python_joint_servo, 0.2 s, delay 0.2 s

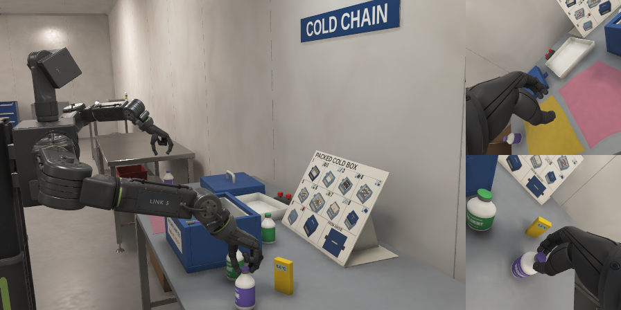R joints 96 90 -112 91 89 -37 1, 476 -527 100, 0 0 -100, 100 1 0, 18, tips 12 24 105, 20 55 105, 6 55 106, -9 34 55, -18 33 50. L joints 138 79 -126 131 75 -70 53, 446 293 259, 0 0 -100, -100 0 0, 34, tips 12 -16 104, 20 -62 105, 5 -63 105, -8 -34 55, -18 -33 50. Torso joints 724. Base. Camera 129 -1454 563, 33 93 -18, 94 -34 -4
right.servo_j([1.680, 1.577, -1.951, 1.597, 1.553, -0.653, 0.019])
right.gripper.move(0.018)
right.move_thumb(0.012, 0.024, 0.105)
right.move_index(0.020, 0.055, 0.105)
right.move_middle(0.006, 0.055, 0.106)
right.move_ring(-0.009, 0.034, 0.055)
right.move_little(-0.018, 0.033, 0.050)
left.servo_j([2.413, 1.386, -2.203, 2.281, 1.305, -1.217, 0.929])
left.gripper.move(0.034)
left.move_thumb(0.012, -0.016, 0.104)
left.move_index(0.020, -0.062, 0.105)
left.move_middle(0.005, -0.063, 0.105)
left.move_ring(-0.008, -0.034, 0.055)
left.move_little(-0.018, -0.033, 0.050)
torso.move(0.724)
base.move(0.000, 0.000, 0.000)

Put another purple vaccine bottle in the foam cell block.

right.gripper.move(0.003)
right.move_thumb(0.012, 0.026, 0.104)
right.move_index(0.020, 0.051, 0.105)
right.move_middle(0.006, 0.052, 0.105)
left.move_thumb(0.013, -0.016, 0.104)
